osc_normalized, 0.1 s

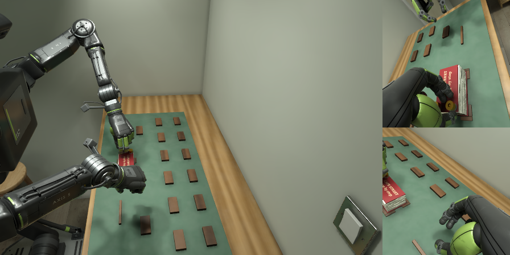R 440 -223 949, -15 31 -94, 90 43 0, 26, tips 15 26 124, 24 67 125, 6 68 125, -10 40 66, -21 39 59. L 408 44 906, 0 1 -100, -44 90 1, 22, tips 15 -29 124, 24 -65 125, 7 -65 125, -10 -40 66, -21 -39 59. Base. Camera 482 -882 1587, 19 82 -53, 98 -19 6

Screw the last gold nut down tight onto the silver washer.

[0.000, 0.002, 0.001, 0.000, 0.000, 0.000, 0.44, 0.000, 0.000, 0.000, 0.000, 0.000, 0.000, 0.000, 0.000, 0.000, 0.000, 0.000, 0.000, 0.000, 0.000, 0.000, 0.003, 0.000, 0.001, 0.001, 0.001, 0.107, 0.56, 0.000, 0.000, 0.000, 0.000, 0.000, 0.000, 0.000, 0.000, 0.000, 0.000, 0.000, 0.000, 0.000, 0.000, 0.000, 0.000, 0.000, 0.000]
